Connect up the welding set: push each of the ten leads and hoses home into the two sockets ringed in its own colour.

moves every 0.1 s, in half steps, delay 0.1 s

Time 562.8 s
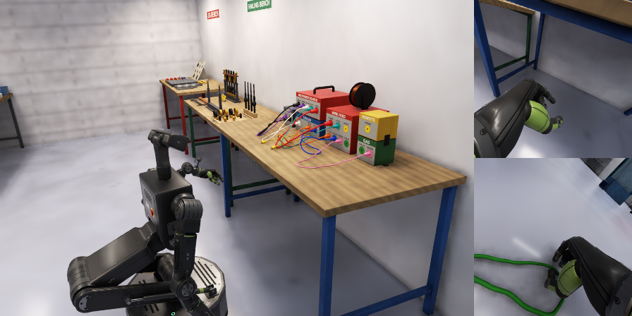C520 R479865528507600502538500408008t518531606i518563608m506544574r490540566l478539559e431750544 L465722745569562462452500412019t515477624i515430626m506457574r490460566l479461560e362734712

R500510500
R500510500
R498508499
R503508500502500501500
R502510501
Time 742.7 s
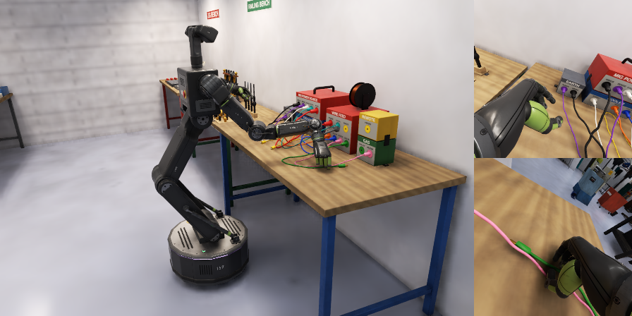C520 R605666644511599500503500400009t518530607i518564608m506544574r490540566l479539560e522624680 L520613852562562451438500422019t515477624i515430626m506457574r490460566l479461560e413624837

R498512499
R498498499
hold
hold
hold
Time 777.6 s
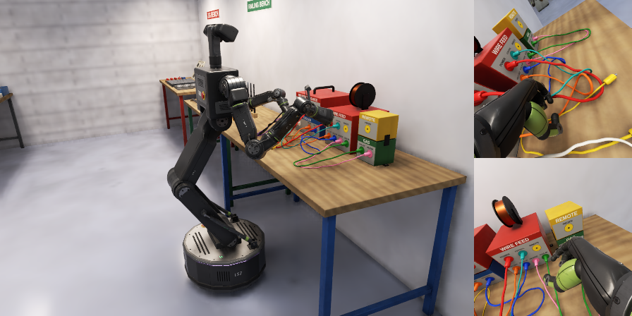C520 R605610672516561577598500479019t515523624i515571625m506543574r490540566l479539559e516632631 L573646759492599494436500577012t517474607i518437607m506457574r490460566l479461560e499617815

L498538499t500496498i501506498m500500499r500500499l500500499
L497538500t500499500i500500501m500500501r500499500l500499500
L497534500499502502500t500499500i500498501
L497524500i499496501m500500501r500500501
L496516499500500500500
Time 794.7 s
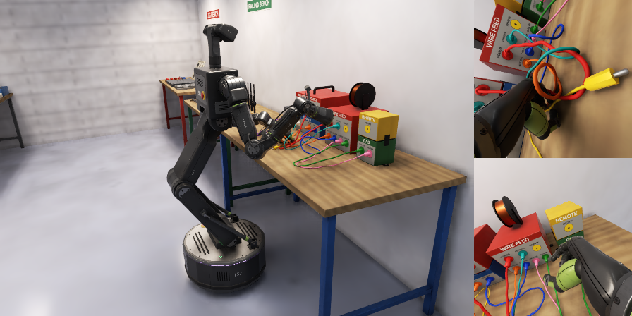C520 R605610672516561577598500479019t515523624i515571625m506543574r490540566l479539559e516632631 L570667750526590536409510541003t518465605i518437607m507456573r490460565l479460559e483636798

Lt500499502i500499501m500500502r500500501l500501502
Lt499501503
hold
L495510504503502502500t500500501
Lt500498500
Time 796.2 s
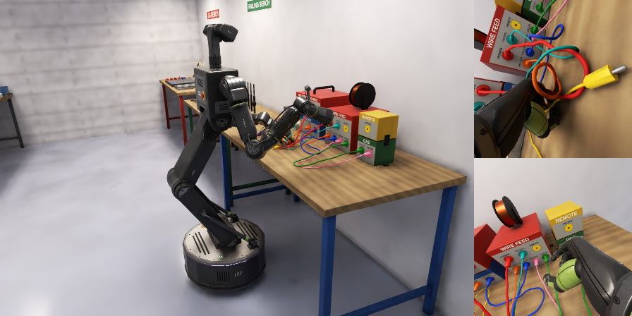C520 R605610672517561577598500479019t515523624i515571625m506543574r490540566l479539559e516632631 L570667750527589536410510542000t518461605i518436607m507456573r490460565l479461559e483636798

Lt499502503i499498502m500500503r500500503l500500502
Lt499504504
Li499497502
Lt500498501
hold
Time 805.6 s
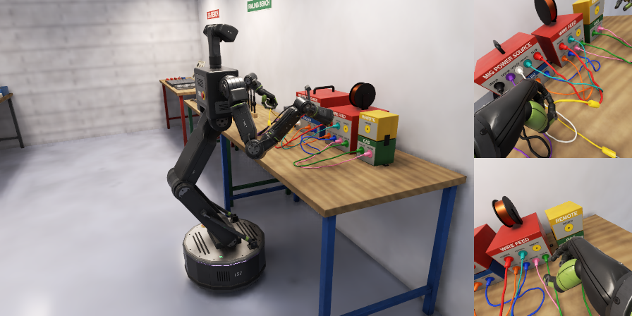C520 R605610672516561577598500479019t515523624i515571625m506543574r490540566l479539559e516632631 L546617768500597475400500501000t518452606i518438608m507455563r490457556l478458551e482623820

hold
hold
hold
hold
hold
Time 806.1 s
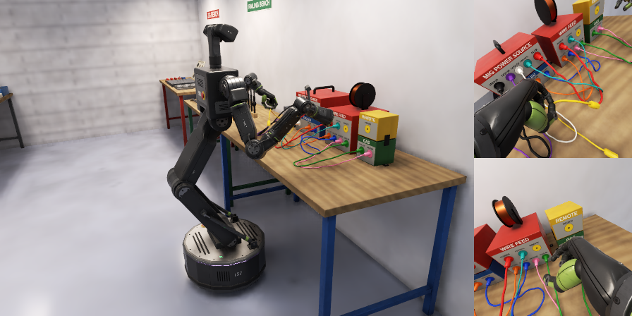C520 R605610672516561577598500479019t515523624i515571625m506543574r490540566l479539559e516632631 L546617768500597475400500501000t518452606i518438608m507455563r490457556l478458551e482623820

hold
hold
hold
hold
hold
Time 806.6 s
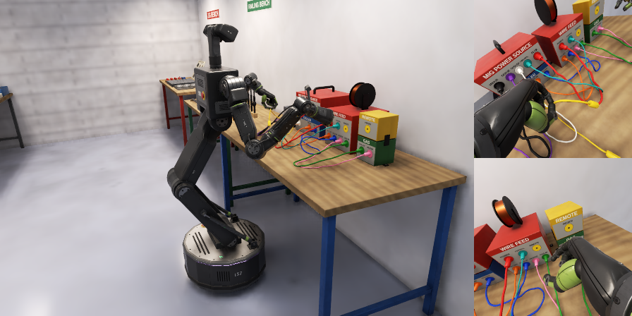C520 R605610672516561577598500479019t515523624i515571625m506543574r490540566l479539559e516632631 L546617768500597475400500501000t518452606i518438608m507455563r490457556l478458551e482623820

B500499500
B498494500
B494484500
B489472500
B486462500
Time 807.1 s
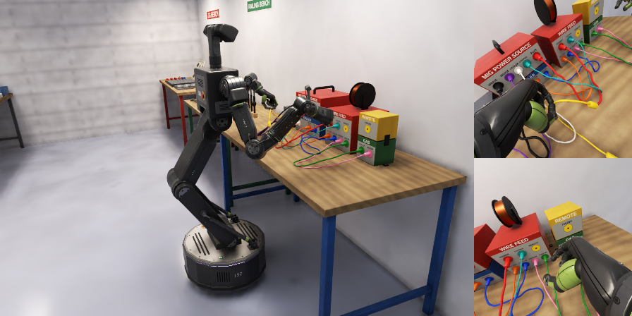C520 R605610670516562577598500479019t515523624i515571625m506543574r490540566l479539559e516632628 L546618766500597475400500500000t518452606i518438608m507455563r490457556l478458551e482623816

B483454500
B481448501
B479444501
B478442501
B478442500
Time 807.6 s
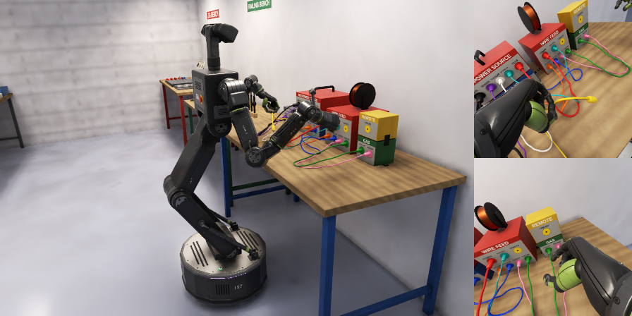C520 R605610642516561577598500479019t515523624i515571625m506543574r490540566l479539559e516632601 L545617738500597475400500500000t518452606i518438608m507455563r490457556l478458551e482623789

B480445500
B482450500
B484456501
B487465500
B490475500
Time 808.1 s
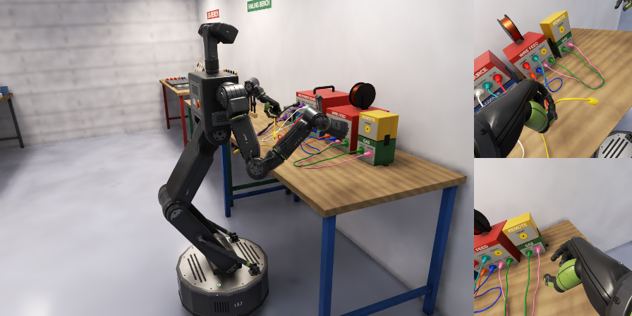C520 R605610611516561578598500479019t515523624i515571625m506543574r490540566l479539559e516632571 L545617707500597476400500500000t518452606i518438608m507455563r490457556l478458551e481623759

B494486500
hold
hold
hold
hold
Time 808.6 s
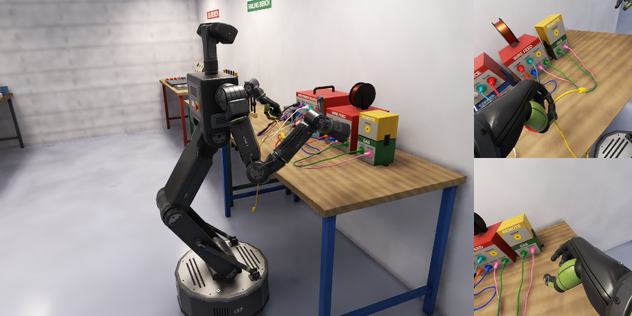C520 R604610604516561577598500479019t515523624i515571625m506543574r490540566l479539559e516633563 L544617700500597475400500500000t518452606i518438609m507455563r490457556l478458551e480623752

hold
hold
hold
hold
hold
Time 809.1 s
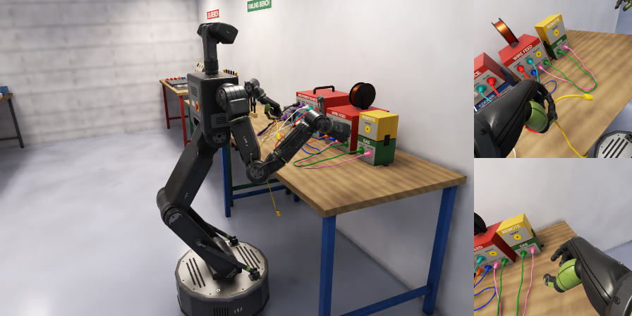C520 R604610604516561577598500479019t515523624i515571625m506543574r490540566l479539559e515632563 L545617699500597475400500500000t518452606i518438609m507455563r490457556l478458551e481623751

hold
hold
hold
L498506503500498500500
L498516506500494500500
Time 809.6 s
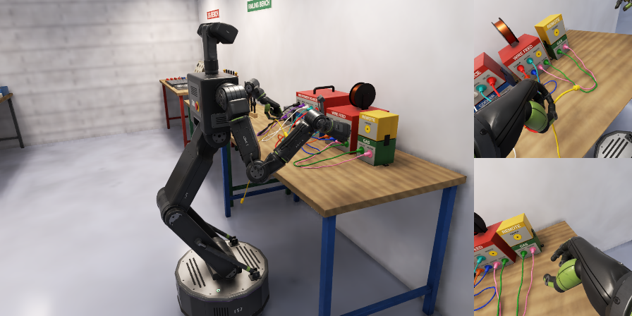C520 R605610604516561577598500479019t515523624i515571625m506543574r490540566l479539559e516632563 L545617700500597475400500500000t518452606i518438609m507455563r490457556l478458551e481623751

L500530513500486500500
L503544517500480500500
L503556520501478498500
L503560522501476498500
L502562524500478500500
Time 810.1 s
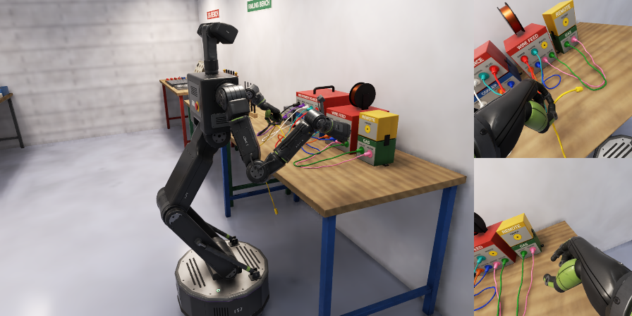C520 R605610604516561577598500479019t515523624i515571625m506543574r490540566l479539559e516632563 L546627703503597476401500487000t518452606i518438608m507455563r490457556l478458551e472627750

L501562526500480500500
L498562526503482500500
L497560528503484500500
L493560530503486500500
L492560531503488500500
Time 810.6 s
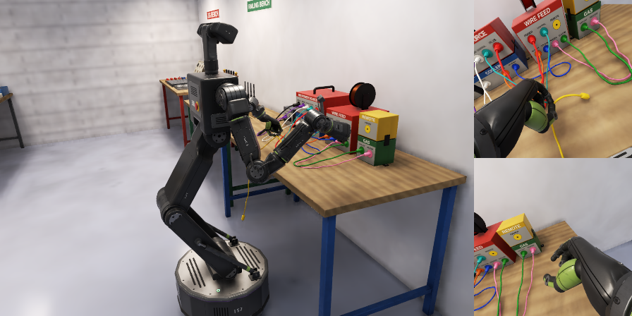C520 R604610604516561577598500479019t515523624i515571625m506543574r490540566l479539559e516632563 L547645710507597477405500469000t518452606i518438608m507455563r490457556l478458551e459631748

L492558531503490500500
L491556528503492500500
L492548524502494501500
L493538520502494501500
L495524514
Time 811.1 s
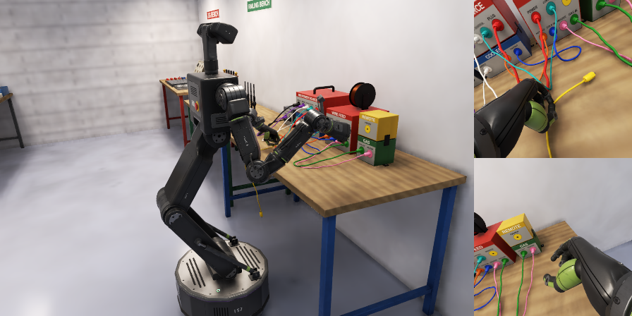C520 R604610604516561577598500479019t515523624i515571625m506543574r490540566l479539559e516632563 L545661718508598480408500460000t518452606i518438608m507455563r490457556l478458551e449631747

L496514509
hold
L499500502
hold
hold
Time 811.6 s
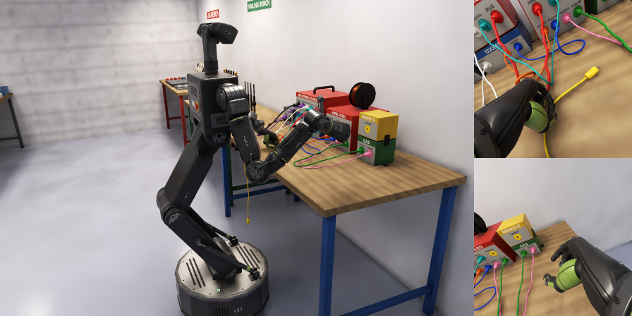C520 R604610604516561577598500479019t515523624i515571625m506543574r490540566l479539559e516632563 L544664720508598481409500459000t518452606i518438608m507455563r490457556l478458551e447631747

hold
hold
L500500500
hold
L498498499
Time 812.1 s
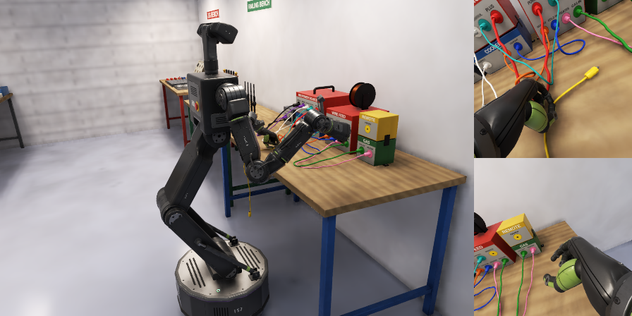C520 R604610604516561577598500479019t515523624i515571625m506543574r490540566l479539559e516632563 L544665720508598481409500459000t518452606i518438608m507455563r490457556l478458551e447631747

hold
hold
hold
hold
hold
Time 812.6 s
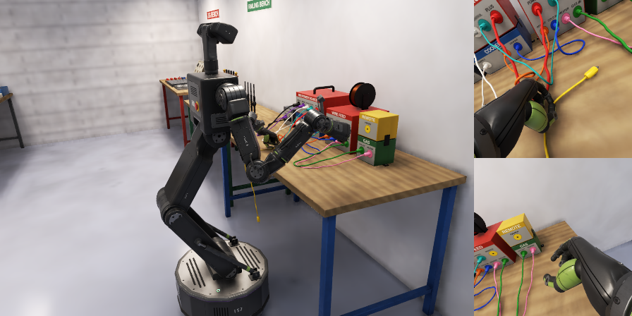C520 R604610604516561577598500479019t515523624i515571625m506543574r490540566l479539559e516632563 L544665720508598481409500459000t518452606i518438608m507455563r490457556l478458551e447631746

hold
hold
hold
hold
hold
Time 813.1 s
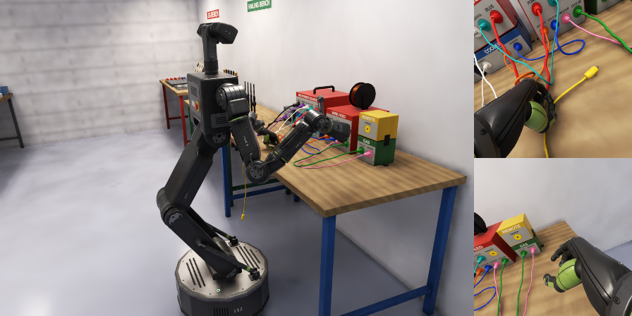C520 R604610604516561577598500479019t515523624i515571625m506543574r490540566l479539559e516632563 L544665720508598481409500459000t518452606i518438608m507455563r490457556l478458551e447631746

hold
hold
hold
hold
hold
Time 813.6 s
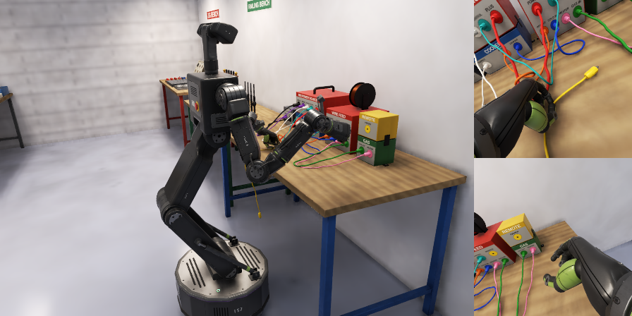C520 R604610604516561577598500479019t515523624i515571625m506543574r490540566l479539559e516632563 L544665720508598481409500459000t518452606i518438608m507455563r490457556l478458551e447631746

hold
hold
hold
hold
hold
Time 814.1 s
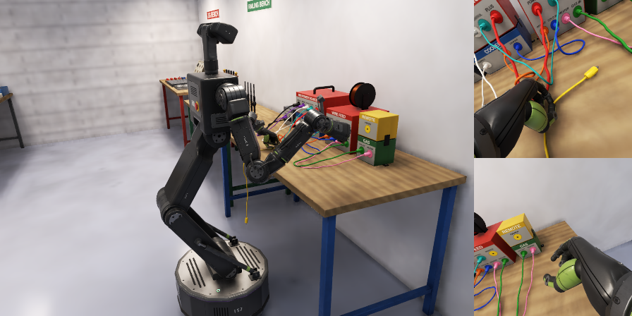C520 R604610604516561577598500479019t515523624i515571625m506543574r490540566l479539559e516632563 L544665720508598481409500459000t518452606i518438608m507455563r490457556l478458551e447631746

hold
hold
hold
hold
hold
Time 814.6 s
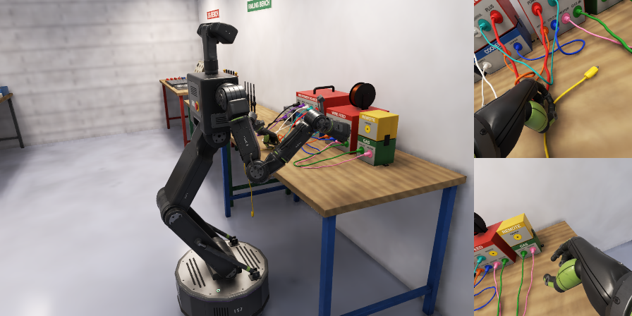C520 R604610604516561577598500479019t515523624i515571625m506543574r490540566l479539559e516632563 L544665720508598481409500459000t518452606i518438608m507455563r490457556l478458551e447631746

hold
hold
hold
hold
hold
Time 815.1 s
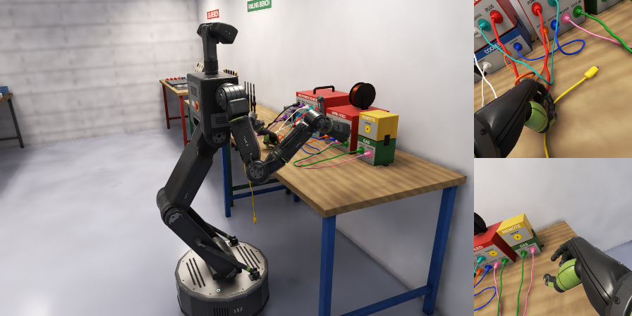C520 R604610604516561577598500479019t515523624i515571625m506543574r490540566l479539559e516632563 L544665720508598481409500459000t518452606i518438608m507455563r490457556l478458551e447631746

hold
hold
hold
hold
hold
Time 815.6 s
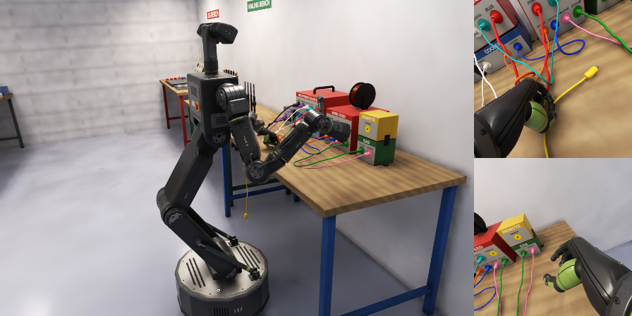C520 R604610604516561577598500479019t515523624i515571625m506543574r490540566l479539559e516632563 L544665720508598481409500459000t518452606i518438609m507455563r490457556l478458551e447631746

hold
L500492503498498499500
L504482505
L506466509495500496500
L508450513491500496500
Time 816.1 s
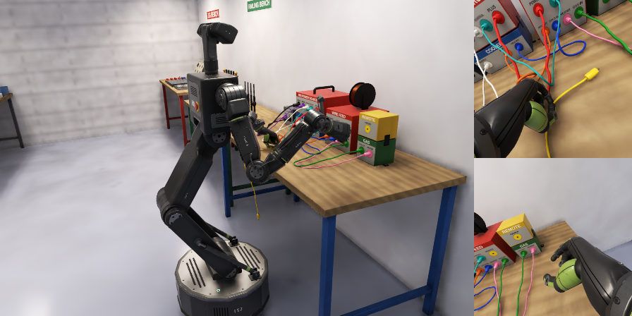C520 R604610604516561577598500479019t515523624i515571625m506543574r490540566l479539559e516632563 L545663720509598480409500458000t518452606i518438609m507455563r490457556l478458551e447631747

L510434517489500494500
L513422520488498493500
L513416522486498495500
L515412523486498495500
L515412523485498494500
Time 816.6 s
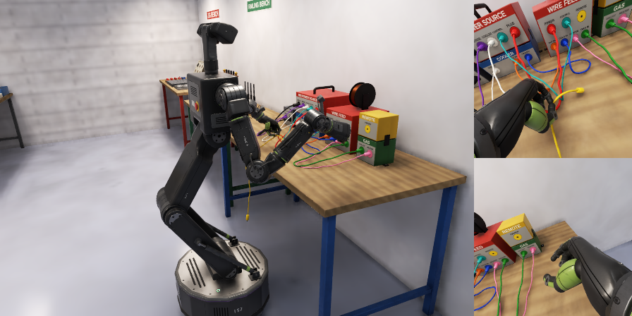C520 R604610604516561577598500479019t515523624i515571625m506543574r490540566l479539559e516632563 L548645724514595471410500457000t518452606i518438609m507455563r490457556l478458551e451627753

L513412522486498492500
L512412524488498493500e527472530
L511412526488498493500
L511412526488498493500
L509414524488498493500
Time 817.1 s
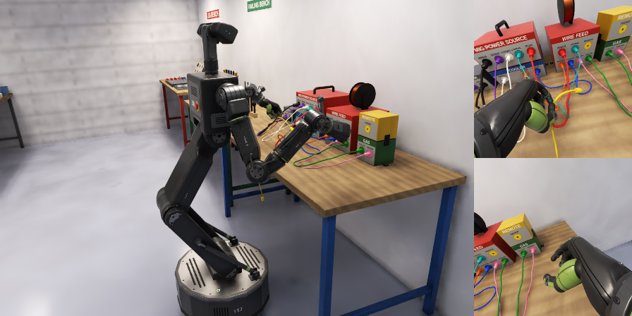C520 R604610604516561577598500479019t515523624i515571625m506543574r490540566l479539559e515632563 L552621731520589460411500455000t518452606i518438609m507455563r490457556l478458551e459620760

L509412524486498495500
L509412524488498493500
L508412526488496493500
L505412526488496493500
L505412526488496493500
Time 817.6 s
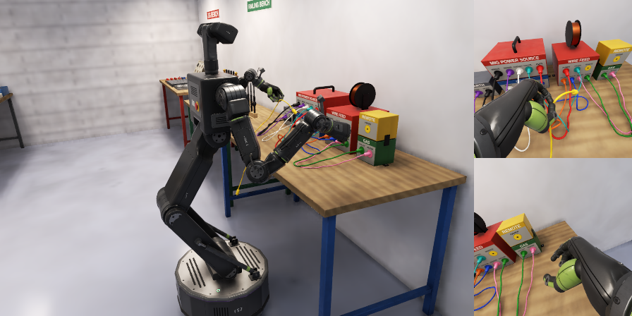C520 R604610604516561577598500479019t515523624i515571625m506543574r490540566l479539559e515632563 L556598737526583450412500453000t518452606i518438608m507455563r490457556l478458551e469612766

L507412525488496493500
L507412525489496494500
L507412525490496493500
L504412525489496492500
L501414526489496492500
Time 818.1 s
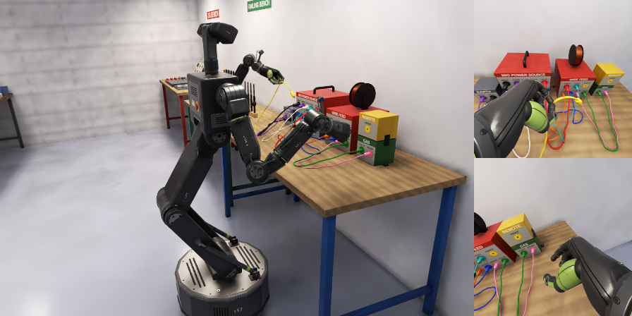C520 R604610604516561577598500479019t515523624i515571625m506543574r490540566l479539559e515632563 L558574744533575443413500450000t518452606i518438608m507455563r490457556l478458551e478601770

L499412524489496494500
L497412525489496494500
L495412524490496493500e511440516
L492412524490496493500e505438516
L488410526490496493500
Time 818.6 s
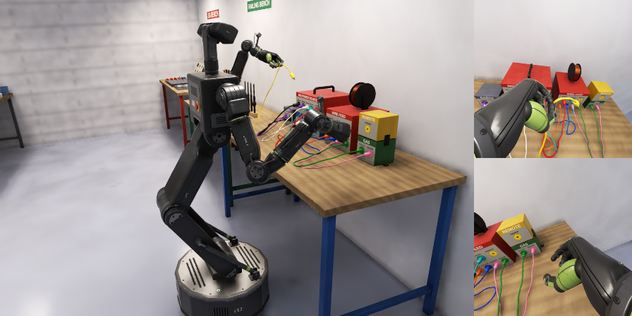C520 R604610604516561577598500479019t515523624i515571625m506543574r490540566l479539559e515632563 L559551751539567437415499447000t518452606i518438608m507455563r490457556l478458551e485587774

L487412525490496493500e506440509
L483414523490496493500e490436513
L479414525490494493500e497438508
L475414524492494494500e506442502
L475416521492496494500e493436502
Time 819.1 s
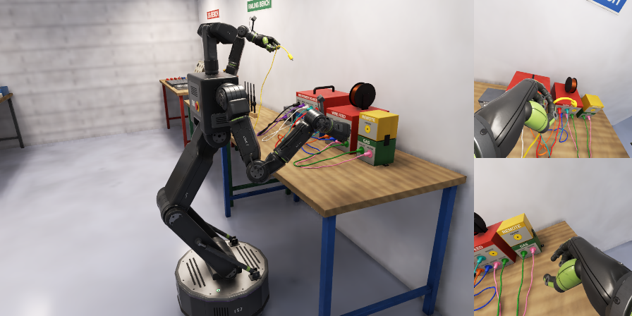C520 R604610604516561577598500479019t515523624i515571625m506543574r490540566l479539559e515633563 L555527758545559433417499444000t518452606i518438608m507455563r490457556l478458551e485570777

L476420519492496494500e492440501
L475426521495496494500e497444498
L477434518495496494500
L479440515494496495500e496454495
L483446513495496496500e488456496
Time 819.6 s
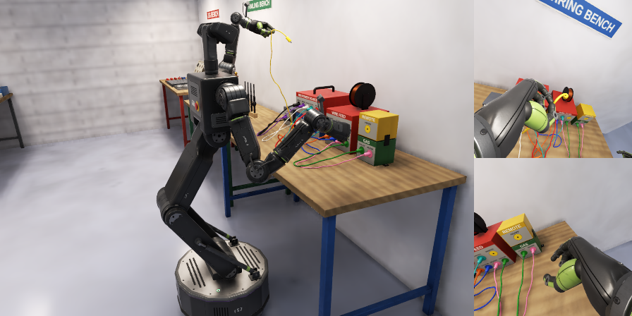C520 R604610604516561577598500479019t515523624i515571625m506543574r490540566l479539559e515632563 L549506763550552431419500441000t518452606i518438608m507455563r490457556l478458551e484555776

L483450513495496496500e488458496
L484458511
L487466508498498496500
L491472506
L492476504498498499500
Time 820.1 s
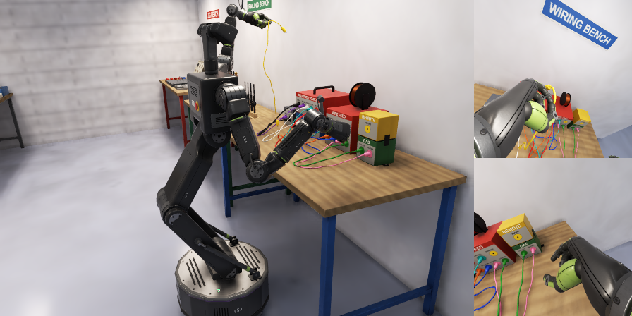C520 R604610604516561577598500479019t515523624i515571625m506543574r490540566l479539559e515632563 L546494767553548430421500439000t518452606i518438608m507455563r490457556l478458551e483545775

L493484500
L496490499498500499500
hold
hold
hold
